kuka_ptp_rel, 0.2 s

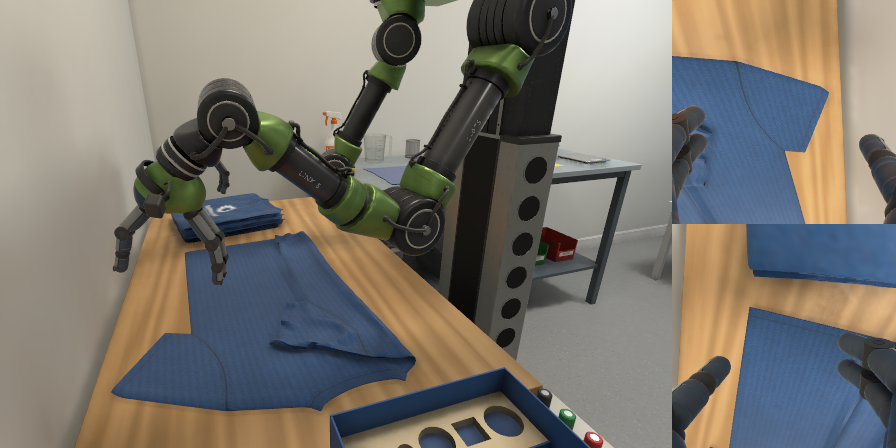R joints 17 20 106 -155 87 -32, 612 -333 987, 9 0 -100, -93 -36 -8, 83, tips 0 -51 146, 12 49 146, -12 50 147. L joints 7 26 104 15 -84 162, 661 258 1032, 14 -1 -99, 96 -26 13, 120, tips 0 69 145, 12 -68 147, -12 -68 146. Torso joints 633. Base. Camera 593 803 1284, -30 -89 -35, -95 32 0

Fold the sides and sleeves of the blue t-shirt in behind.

R: PTP_REL {A1 -0.03, A2 -0.04, A3 -0.07, A4 -0.01, A5 -0.12, A6 -0.02}
R: GRIP(81.9)
R: SET_thumb({thumb_x 0.0, thumb_y 2.0, thumb_z -0.1})
R: SET_index({index_x 0.0, index_y -2.3, index_z -0.6})
R: SET_middle({middle_x 0.0, middle_y -2.1, middle_z 0.0})
L: PTP_REL {A1 -0.06, A2 -0.03, A3 -0.15, A4 -0.04, A5 0.20, A6 -0.01}
L: GRIP(118.2)
L: SET_index({index_x 0.0, index_y 1.5, index_z -0.2})
L: SET_middle({middle_x 0.0, middle_y 1.5, middle_z 0.5})
